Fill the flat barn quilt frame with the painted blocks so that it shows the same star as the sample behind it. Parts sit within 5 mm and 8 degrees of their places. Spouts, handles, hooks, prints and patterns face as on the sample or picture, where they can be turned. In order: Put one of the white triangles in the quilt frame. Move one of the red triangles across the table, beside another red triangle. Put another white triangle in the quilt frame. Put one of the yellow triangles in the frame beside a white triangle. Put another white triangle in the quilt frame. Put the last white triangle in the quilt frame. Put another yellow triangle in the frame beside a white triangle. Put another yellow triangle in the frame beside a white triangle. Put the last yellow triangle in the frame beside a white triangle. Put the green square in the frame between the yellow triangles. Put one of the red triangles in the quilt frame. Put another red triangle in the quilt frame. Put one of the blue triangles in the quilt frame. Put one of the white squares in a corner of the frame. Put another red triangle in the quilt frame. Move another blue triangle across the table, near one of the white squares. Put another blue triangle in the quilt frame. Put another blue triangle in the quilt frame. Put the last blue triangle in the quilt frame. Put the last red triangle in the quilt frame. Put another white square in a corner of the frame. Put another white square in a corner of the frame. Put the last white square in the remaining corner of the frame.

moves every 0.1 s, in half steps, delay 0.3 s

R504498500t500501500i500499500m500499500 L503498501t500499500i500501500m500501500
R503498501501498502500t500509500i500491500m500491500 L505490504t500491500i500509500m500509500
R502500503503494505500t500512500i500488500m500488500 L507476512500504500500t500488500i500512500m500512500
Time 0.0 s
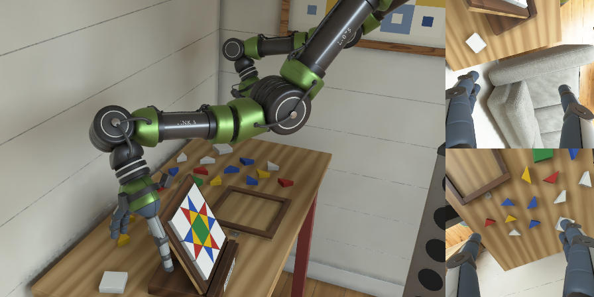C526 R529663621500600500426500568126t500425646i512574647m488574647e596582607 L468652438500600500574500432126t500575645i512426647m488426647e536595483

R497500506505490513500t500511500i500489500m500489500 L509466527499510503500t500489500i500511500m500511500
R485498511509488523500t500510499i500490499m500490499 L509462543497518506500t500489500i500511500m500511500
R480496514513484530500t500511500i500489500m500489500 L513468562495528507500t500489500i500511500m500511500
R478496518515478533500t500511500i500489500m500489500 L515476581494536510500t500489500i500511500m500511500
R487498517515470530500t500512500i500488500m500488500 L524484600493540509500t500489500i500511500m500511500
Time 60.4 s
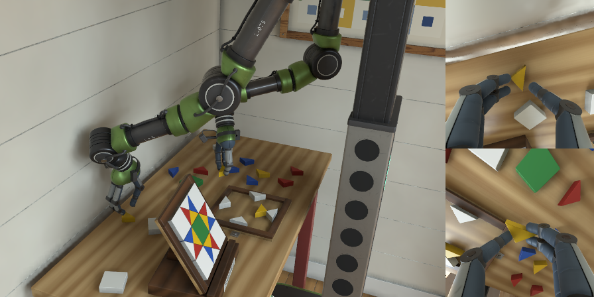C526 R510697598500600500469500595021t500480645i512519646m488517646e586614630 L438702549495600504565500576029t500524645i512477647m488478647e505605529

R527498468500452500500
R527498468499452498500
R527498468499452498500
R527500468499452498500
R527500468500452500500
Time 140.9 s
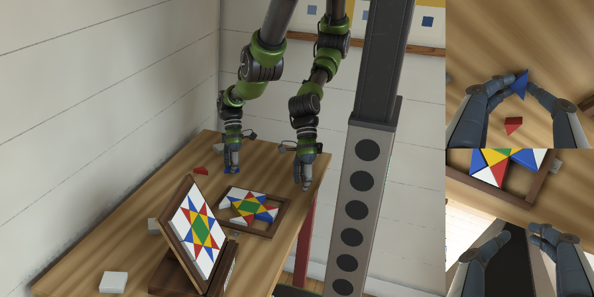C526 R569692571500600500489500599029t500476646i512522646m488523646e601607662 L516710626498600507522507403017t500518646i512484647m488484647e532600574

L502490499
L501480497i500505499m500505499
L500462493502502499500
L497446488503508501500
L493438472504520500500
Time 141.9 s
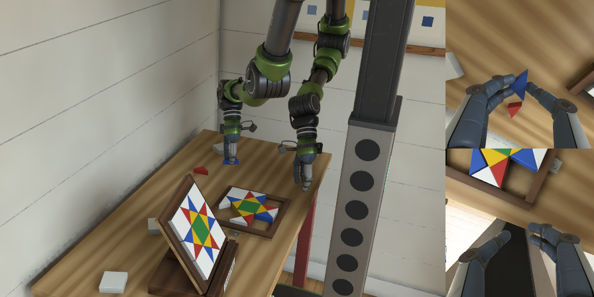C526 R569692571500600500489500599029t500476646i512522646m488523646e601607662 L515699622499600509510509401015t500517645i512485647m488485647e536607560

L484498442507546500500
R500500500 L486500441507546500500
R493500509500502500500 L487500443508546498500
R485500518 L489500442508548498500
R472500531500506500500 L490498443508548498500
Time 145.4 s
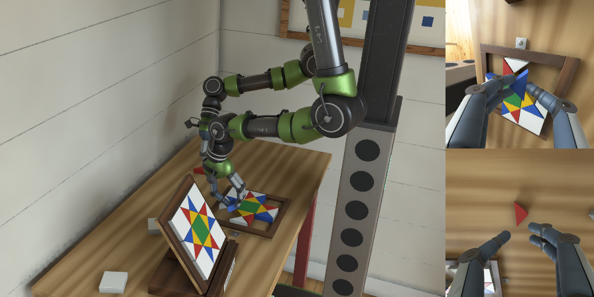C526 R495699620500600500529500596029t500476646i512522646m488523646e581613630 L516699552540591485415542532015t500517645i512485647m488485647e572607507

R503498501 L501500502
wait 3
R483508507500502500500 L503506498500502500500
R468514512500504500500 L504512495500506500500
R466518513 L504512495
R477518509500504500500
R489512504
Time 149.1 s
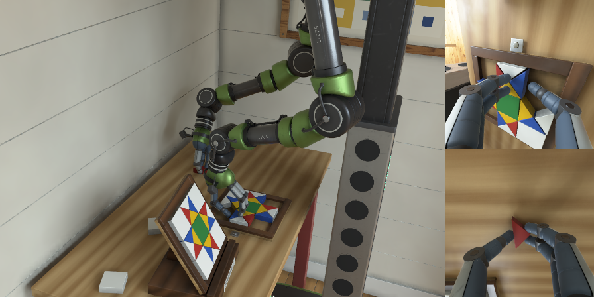C526 R490710623500600500532500595015t500483646i512517646m488515647e571612631 L517706551540591485416542534028t500523645i512478647m488478647e571608508

R508446479504500500500 L440450505503478505500t500518500i500482500m500482500
R513442460508500498500 L407458508502466508500
R520448444511502496500 L385472510501458509500
R523460429513502495500 L372484508501454509500
R527474419513502495500 L370492504500452512500
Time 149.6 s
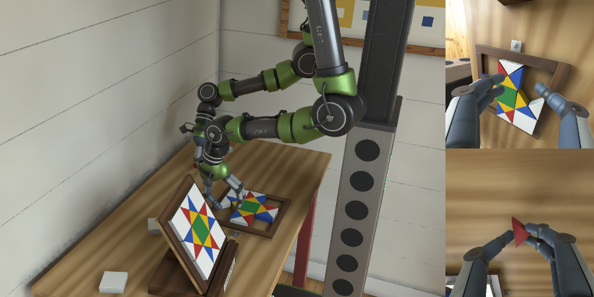C526 R491703621500600501532499595016t500483646i512517646m488515647e575613631 L511699551539591490413540527055t500537645i512465647m488465647e573608509

R527486415515502494500 L374496499500452512500
R529494411515502494500 L381498495498450513500
R529498411516502495500 L387498490498450513500
R529498411516504495500 L393498484498452513500
R529500411515504494500 L401498477495452512500
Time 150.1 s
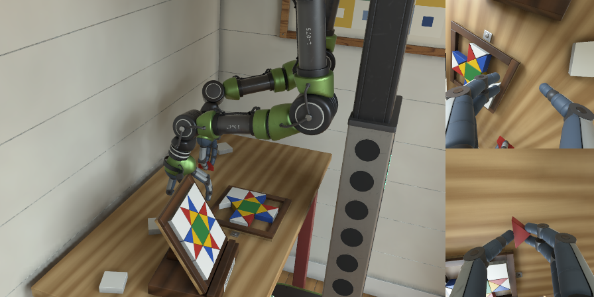C526 R496697606504599511533488594016t500483646i512517646m488515647e581613629 L485697552534594503406534496065t500542645i512459647m488459647e561612521

R527500412513504495500 L406498470495452512500
R529500411513502495500 L415498462494450510500
R529498411515502494500 L422498453494452510500
R529498411515502494500 L430498444493452511500
R529500411515502494500 L439498436493452511500
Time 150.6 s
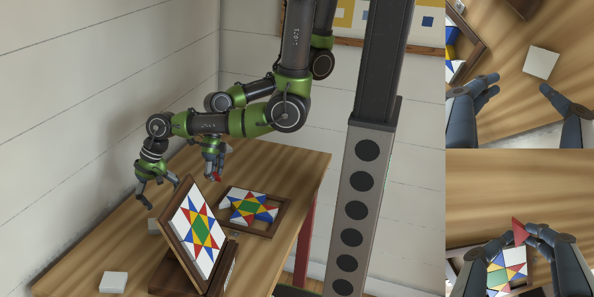C526 R502697588508597522534476591016t500483646i512517646m488515647e579613626 L463697548524596511411526463065t500542645i512459647m488459647e547614527

R530506413515502494500 L448498426492450510500
R529510416515504494500 L455498420492450510500
R525514425513504495500 L462498411491452508500
R522516438510502497500i500497500m500495498 L470498402491452508500
R515516459 L476496396490452506500
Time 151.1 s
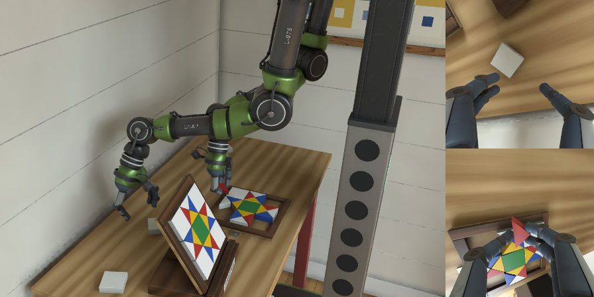C526 R508697569513593533534464587016t500483646i512517646m488515647e572612618 L449697535513598513428519433065t500542645i512459647m488459647e537613528

R511516475503500498500 L482496390488450507500
L489498383487450505500
L494498379489452504500
L498502374488452503500
L501506372488452503500
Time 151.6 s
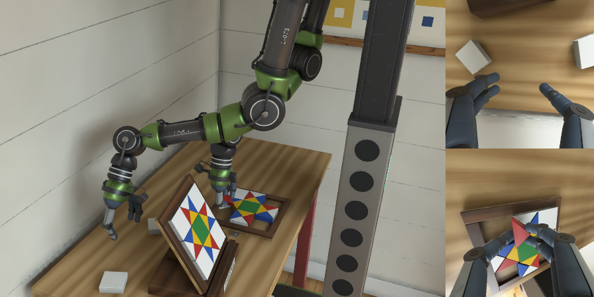C526 R511701559516591539534458584015t500483646i512517647m488514647e565609609 L442697514504599510456511411065t500542645i512459647m488459647e531613527

Rm500494498 L503514382488456503500
Rt500505498 L504520400489464502500
L505524430493476500500
Ri500496499 L503522459496484500500
L503514482
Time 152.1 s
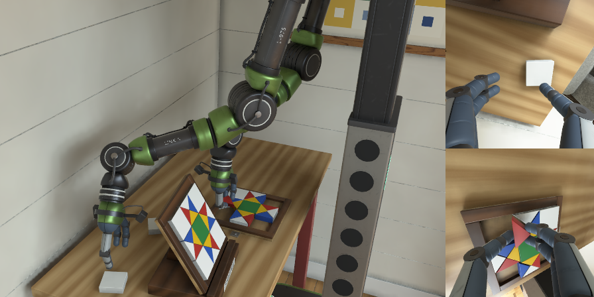C526 R511701559516591539534458584015t500483646i512517647m488514647e565608608 L442698488500600503488503401065t500542645i512459647m488459647e524611522

L503506494
L503500498
hold
hold
hold
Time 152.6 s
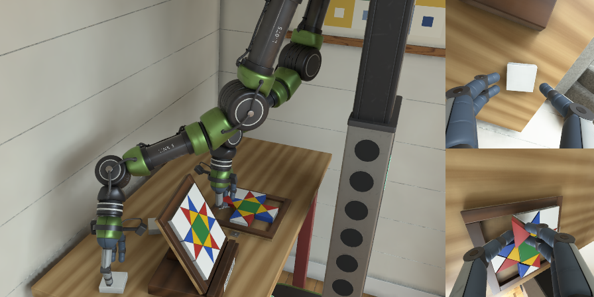C526 R511701559516591539534458584015t500483645i512517647m488514647e565609608 L442702480500600500497500400065t500542645i512459647m488459647e519609519

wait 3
R503502501499502498500 L503514501
R502506503498502497500 L502530499
R502512503 L502538499
R503518501 L500534500t500496500i500504500m500504500
R506516499 L503524501t500495500i500505500m500505500
R508512498 L503512501t500495500m500505500
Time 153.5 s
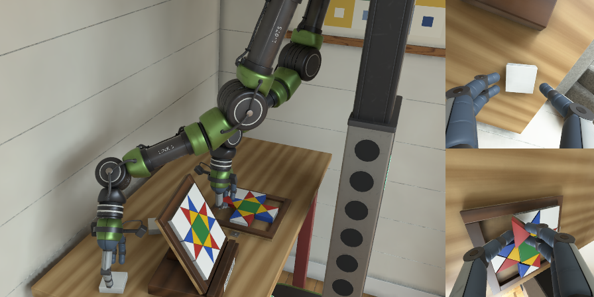C526 R511702559517591539534458584015t500483645i512517647m488514647e564608608 L442704480500600500497500400065t500542645i512459647m488459647e517609519

R510510501 Lt500495500i500505500m500505500
R508512502 L504500502t500499500i500501500m500501500
R507510508 Lt500496500i500503500m500503500
R503506510t500504499i500497499m500495498 Lt500493499i500505499m500505499
R502502511t500501500i500499500m500498500
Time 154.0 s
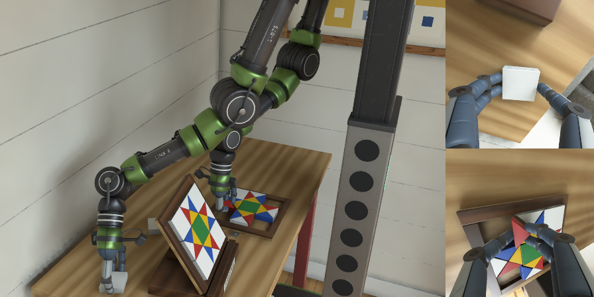C526 R512705559518591538534458584015t500483645i512517647m488514647e563608607 L442709480500600500497500400055t500536645i512464647m488464647e514608518

Rt500499500i500501500m500501500 Lt500493499i500506499m500506499
R502500503t500498500i500502500m500502500
Rt500497500i500504500m500504500
Rt500496500i500505500m500505500
Rt500495500m500507500
